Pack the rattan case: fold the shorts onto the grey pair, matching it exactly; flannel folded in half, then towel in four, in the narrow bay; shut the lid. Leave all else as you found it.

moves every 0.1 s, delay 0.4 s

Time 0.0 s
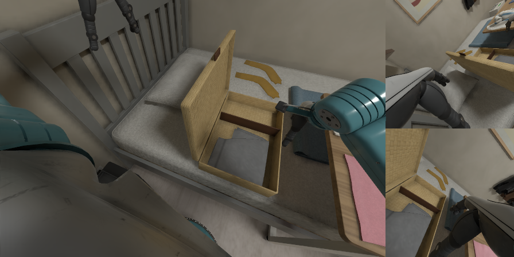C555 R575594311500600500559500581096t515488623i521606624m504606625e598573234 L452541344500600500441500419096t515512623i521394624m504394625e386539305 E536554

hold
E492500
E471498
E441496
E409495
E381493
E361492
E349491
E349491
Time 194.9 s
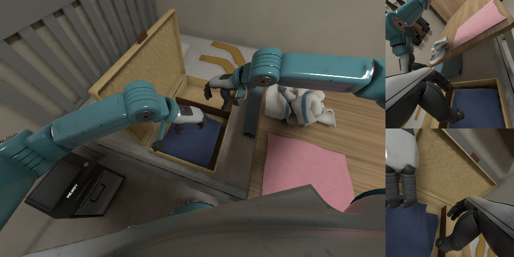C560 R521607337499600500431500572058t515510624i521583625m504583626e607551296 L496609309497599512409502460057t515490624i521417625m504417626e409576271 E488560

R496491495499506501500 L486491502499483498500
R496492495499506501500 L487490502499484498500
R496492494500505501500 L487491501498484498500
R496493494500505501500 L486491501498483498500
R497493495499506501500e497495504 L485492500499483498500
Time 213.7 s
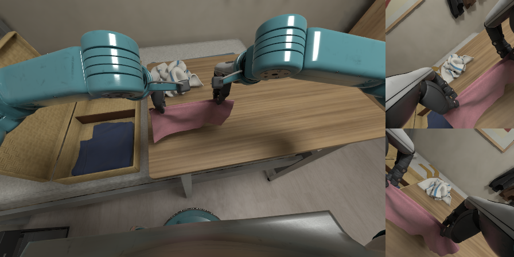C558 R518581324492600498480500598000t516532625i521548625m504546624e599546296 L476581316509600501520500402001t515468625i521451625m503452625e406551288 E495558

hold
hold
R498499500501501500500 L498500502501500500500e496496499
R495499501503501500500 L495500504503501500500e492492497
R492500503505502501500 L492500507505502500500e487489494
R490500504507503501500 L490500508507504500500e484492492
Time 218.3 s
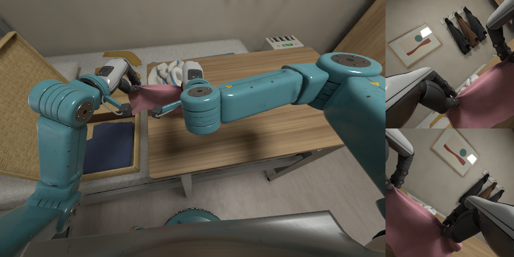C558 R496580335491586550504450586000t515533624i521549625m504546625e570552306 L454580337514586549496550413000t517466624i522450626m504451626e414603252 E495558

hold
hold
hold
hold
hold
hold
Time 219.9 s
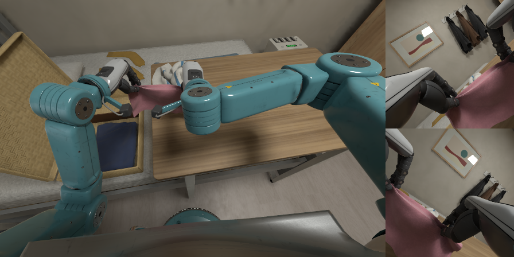C558 R495580335490586550504450586000t515533624i521549625m504546625e572552305 L454580337514586549496550414000t517466624i522450626m504451626e430608250 E495558

B526556532
B524553530
B522547527
B518539522
B514529517
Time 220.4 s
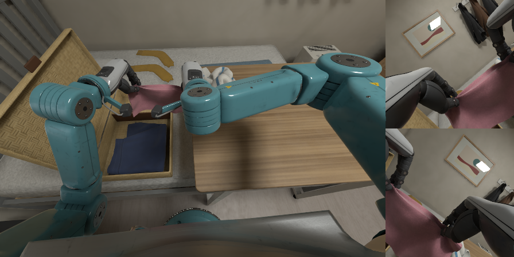C559 R496581335491586550504450586000t515533624i521549625m504546625e575552303 L454581337514586549496550413000t517466624i522450626m504451626e433607250 E495558

B508517510
hold
hold
hold
hold
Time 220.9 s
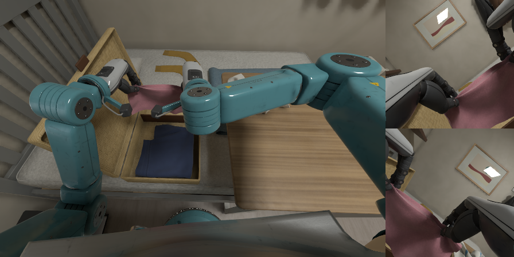C558 R496580335491586550504450586000t515533624i521549625m504546625e572552305 L454581337514586549496550413001t516466624i522450626m504451626e431608250 E495558

hold
hold
hold
hold
hold
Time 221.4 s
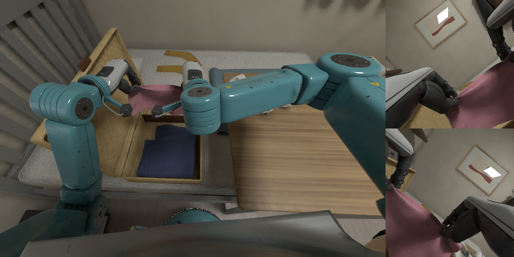C558 R496580335491586550504450586000t515533624i521549625m504546625e571552305 L454581337514586549496550413001t516466624i522450626m504451626e429608250 E495558

hold
hold
hold
hold
hold
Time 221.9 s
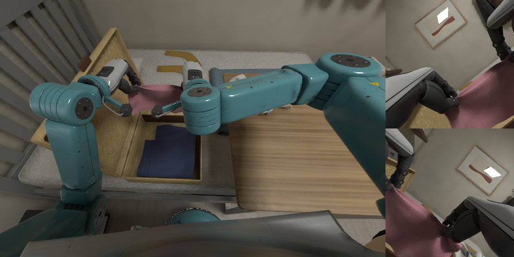C558 R496580335491586550504450586000t515533624i521549625m504546625e570552306 L454581337514586549496550413001t516466624i522450626m504451626e429608250 E495558

R500502504 L500502504e496499501
R500505509 L500505509e491498501
R500509514 L500509515e486496502
R499511519501500500500 L499511519501500500500e482495503
R499514523 L499513523i495527485e482494505
R499515526501500500500 L499515526
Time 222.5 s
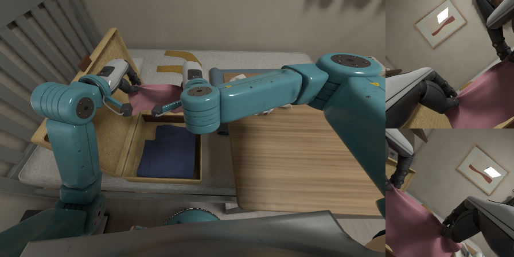C558 R495581336490586550504450586000t515533624i521549625m504546625e571552306 L454581338514586549496550414001t516466624i522450626m504451626e428607251 E495558

R499516528 L499516527501500499500
R499516528501500500500 L499516528502501499500
R499516527 L499516528
R499515526e497503500 L499515527502500500500
R500514524502500501500e497502500 L500514524
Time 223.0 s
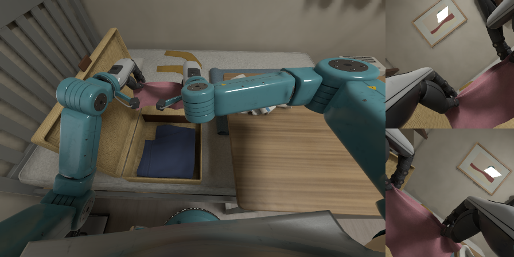C558 R495588347491585551504449586000t515533624i521549625m504546625e572554305 L453588349514586549496550414001t516466624i522450626m504451626e421605253 E495558

R500512522 L500513521e497494509
R499510516 L499509516501500500500e492493508
R499506511 L499506511e492495506
R500503505 L500503506
hold
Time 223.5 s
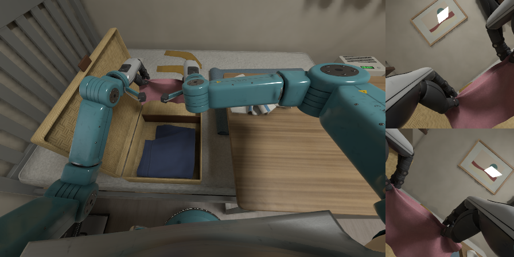C558 R495596361491584553505447585000t515533624i521549625m504546625e570557305 L453596363515585551495552415001t516466624i522450626m504451626e423603257 E495558

hold
hold
hold
hold
hold
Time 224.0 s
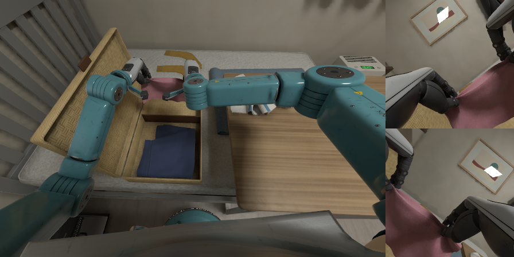C558 R495598365491584553505447585000t515533624i521549625m504546625e569558304 L453598367515584552495553415000t516466624i522450626m504451626e420601260 E495558

hold
Re500506498
R499501500e501511497 L500501500
Re501512497
R500502501e501511497 L500502500
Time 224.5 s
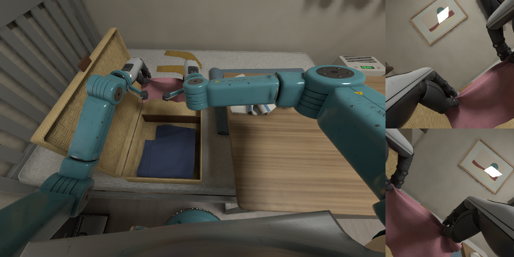C558 R495598365491584553505447585000t515533624i521549625m504546625e569558304 L453598367515584552495553415000t516466624i522450626m504451626e420601260 E495558

Re501511497 L500501500
R500502500 L500502500
R500502500e501510498 L500502500
R500503500e501512498 L500502500
R500503499e501512498 L500503500
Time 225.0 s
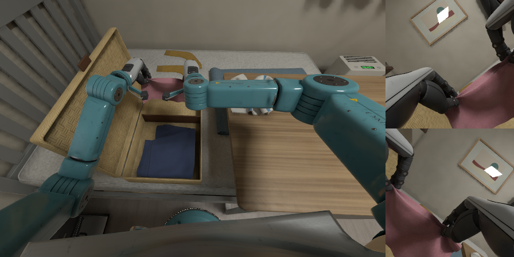C558 R495598365491584553505447585000t515533624i521549625m504546625e570562303 L453598367515584552495553415000t516466624i522450626m504451626e421601260 E495558

R500503500e500511498 L499502500e503504500
R500503500e500511497 L499502500e503505500
R500503500e500512498 L500503500e502505500
R500503500e500512498 L501504500e501505500
R500504500e500511498 L501504500e501505500
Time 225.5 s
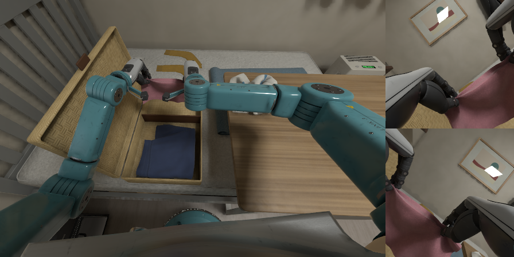C558 R495598364491584553505447585000t515533624i521549625m504546625e570566301 L453598366515584552495553415000t516466624i522450626m504451626e421601259 E495558

R500504500e499511498 L500504500e501505500
R500504500e499512498 L500504500e501505500
R500504500e499512498 L500504500e501505500
R500504500e499513498 L500505500e501506500
R500505500e499513498 L500505500e500506500
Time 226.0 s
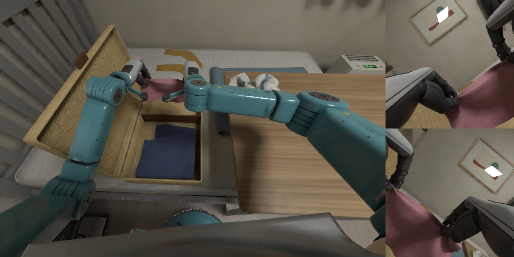C558 R495598363491584553505447585000t515533624i521549625m504546625e570570299 L453598365515584552495553415000t516466624i522450626m504451626e422601259 E495558

R500505500e499513498 L500505500e500506500
R500505500e499512498 L500505500e500506500
R500505500e499512498 L500505500e501506500
R500505500e499513498 L500505500e501507500
R500506500e499513498 L500505500e501507501
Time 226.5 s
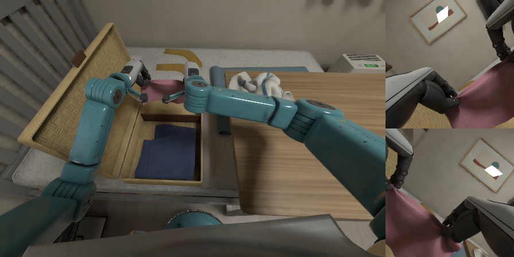C558 R495598362491584553505447585000t515533624i521549625m504546625e570574297 L453598364515584552495553415000t516466624i522450626m504451626e422602258 E495558

R500505500e498513498 L500505500e500507501
R500505500e498513498 L500505500e500506500
R500505500e498513498 L500505500e500507500
R500506500e498512498 L500506500e501507500
R500506500e498512498 L500506500e501507500
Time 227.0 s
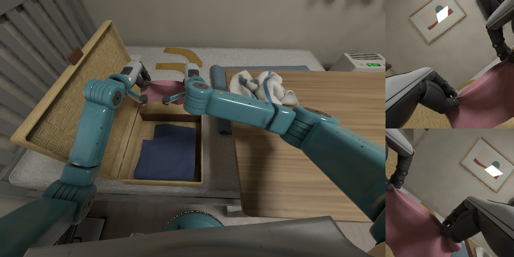C558 R495598361491584553505447585000t515533624i521549625m504546625e569578294 L453598363515584552495553415000t516466624i522450626m504451626e422602256 E495558

R500506500e498513498 L500505500e500507500
R500506500e498513498 L500506500e500507501
R500505500e498513498 L500506500e500507501
R499505499e498512497 L500506500e501507500
R500506500e497512497 L500505500e501507500
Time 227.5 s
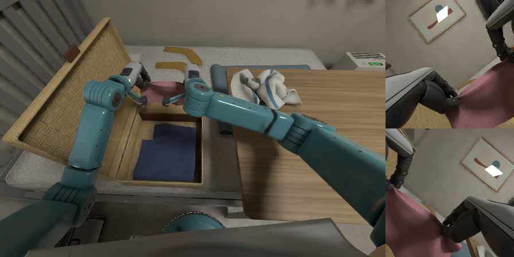C558 R495598359491584553505447585000t515533624i521549625m504546625e569581292 L453598361515584552495553415000t516466624i522450626m504451626e423603255 E495558

R500506500e498512498 L500505500e501507501
R500506500e498512498 L500506500e500507501
R500505500e498512497 L500506500e500507500
R500505500e497512497 L500505500e500507500
R500505500e497512497 L500505500e501507500
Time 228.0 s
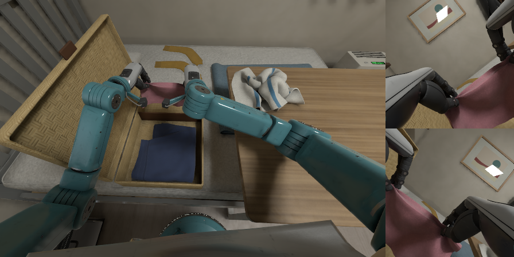C558 R495598357491584553505447585000t515533624i521549625m504546625e568585289 L454598360515584552495553415000t516466624i522450626m504451626e423603254 E495558

R500506500e497512497 L500505500e501507501
R500505500e497511497 L500505500e500506500
R500505500e497511498 L500505500e500506500
R500501500 L500501500
hold
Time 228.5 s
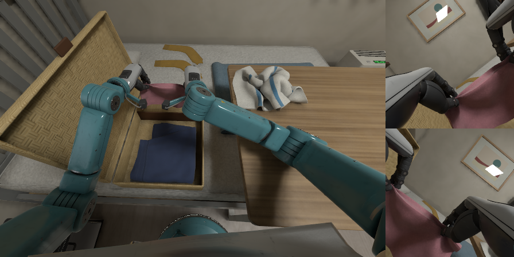C558 R495597356491584553505447585000t515533624i521549625m504546625e566588286 L454597358515584552495553415000t516466624i522450626m504451626e423604252 E495558

hold
hold
hold
hold
hold
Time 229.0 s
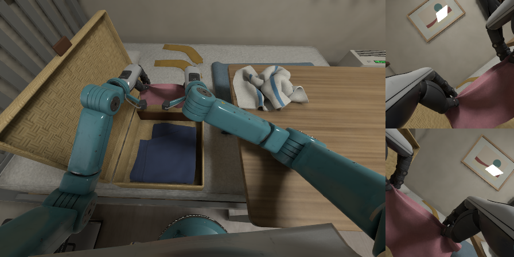C558 R495597355491584553505447585000t515533624i521549625m504546625e566589285 L454597358515584552495553415000t516466624i522450626m504451626e423604252 E495558

hold
hold
hold
R500500500e507485512
Re513471522
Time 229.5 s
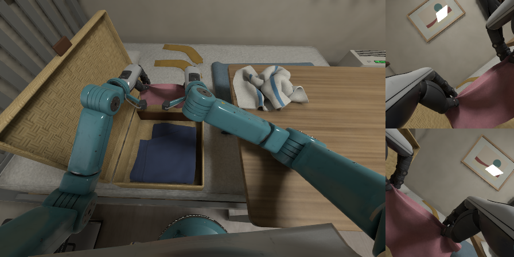C558 R495597355491584553505447585000t515533624i521548625m504546625e566589285 L454597358515584552495553415000t516466624i522450626m504451626e423604252 E495558

Re513463525
Re510462523
Re506461521
Re503460519
Re500459517
Re497458515
